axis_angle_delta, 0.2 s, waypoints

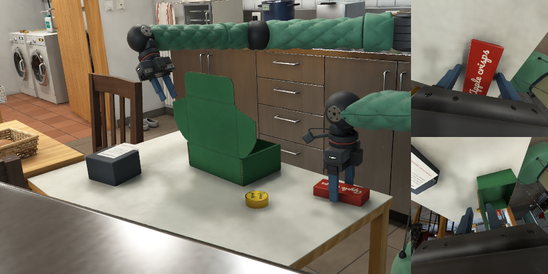R 889 -526 215, -7 56 -82, -99 -13 0, 30. L 699 1 19, 0 0 -100, -95 -31 0, 80. Camera 1503 698 529, -49 -81 -32, -84 54 -8

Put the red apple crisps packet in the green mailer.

right position: 0.0 0.0 0.0; rotation: 0.01 0.98 -0.21 0.1
left position: 0.0 0.0 0.0; rotation: -0.08 1.00 0.06 0.4; gripper: 7.8
